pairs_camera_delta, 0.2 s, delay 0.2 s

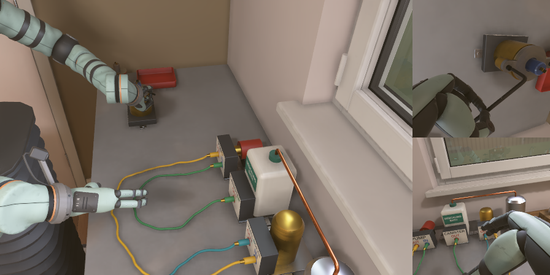R -168 104 672, 20 0 98, 97 15 -20, 81, tips 13 -10 103, 18 89 104, 3 90 105. L -171 -142 1109, 48 -49 73, 9 -80 -59, 0, tips 15 -31 91, 16 -43 92, 6 -38 52. Base. Camera 751, 1 -78 -63

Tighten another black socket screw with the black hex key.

R: position x=+0 y=+0 z=+0 rotation rx=-0.1 ry=+0.0 rz=+0.0 | L: position x=+4 y=+1 z=+6 rotation rx=+0.9 ry=-2.2 rz=-2.1 grip=+1 thumb thumb_x=+1 thumb_y=-7 thumb_z=-4 index index_x=+2 index_y=+9 index_z=-6 middle middle_x=+0 middle_y=+0 middle_z=+0 | base forward=+0 left=+0 turn_left=+0.0
